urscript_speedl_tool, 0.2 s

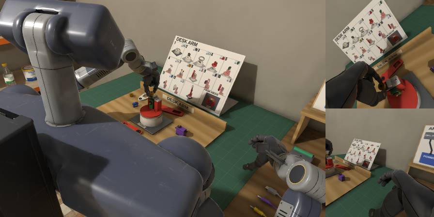R 279 507 535, -35 80 49, 44 -33 84, 68, tips 15 5 124, 24 89 125, 6 88 125, -10 40 66, -22 39 59. L -34 511 913, -1 100 -1, -64 -1 -77, 10, tips 15 -29 124, 15 -64 125, 6 -44 71, -10 -40 63, -21 -39 57. Base. Camera 657, 2 55 84, 100 -3 0

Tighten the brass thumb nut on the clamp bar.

speedl(in_tool([0.000, 0.000, 0.000, 0.00, 0.00, 0.00]), a=5) # right
rq_move(74) # right
set_thumb([0.000, 0.000, 0.000]) # right
set_index([0.000, 0.000, 0.000]) # right
set_middle([0.000, 0.000, 0.000]) # right
set_ring([0.000, 0.000, 0.000]) # right
set_little([0.000, 0.000, 0.000]) # right
speedl(in_tool([0.003, 0.000, -0.001, 0.00, 0.00, -1.87]), a=5) # left
rq_move(255) # left
set_thumb([0.000, -0.050, -0.014]) # left
set_index([0.010, 0.045, -0.015]) # left
set_middle([0.000, 0.000, -0.006]) # left
set_ring([0.000, -0.002, -0.003]) # left
set_little([-0.001, -0.002, -0.001]) # left
set_base([0.000, 0.000, 0.00])
